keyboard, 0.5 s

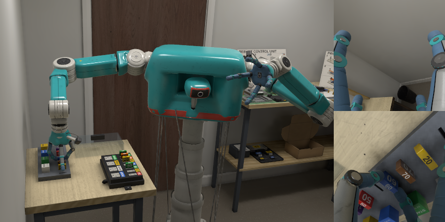R -387 666 1297, -4 99 12, -94 0 -33, 24, tips 0 -19 123, 94 0 111, 0 18 123, -94 0 110. L 280 286 1154, -67 11 -73, -73 5 68, 126, tips 0 73 123, 73 0 123, 0 -73 123, -73 0 123. Base. Camera 705, 2 33 94, 100 -5 0

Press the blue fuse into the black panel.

R> d17 r46 s2 x16 thumb 0 7 -4 index -6 0 5 middle 0 -8 -6 ring 8 0 6
